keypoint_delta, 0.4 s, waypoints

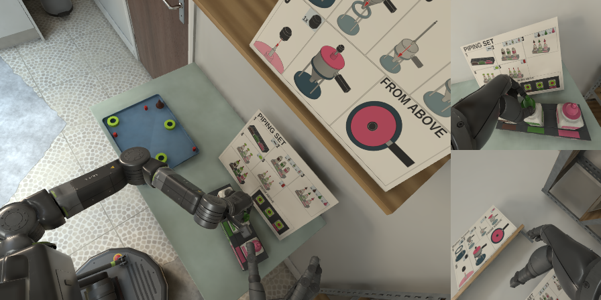R 171 514 43, 21 -11 97, 94 -26 -23, 96, tips 15 -12 123, 21 106 124, 4 106 125, -13 107 122, -28 104 102. L 178 885 197, 27 94 -22, -62 0 -78, 8, tips 15 -32 124, 15 -65 125, 7 -46 63, -10 -43 56, -22 -42 51. Base. Camera 1067, 11 89 44, 99 -13 0

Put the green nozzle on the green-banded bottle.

R500500500 L499503499503501507493501494t502489497i501509498m500500500r500500501l500500500 B500500500
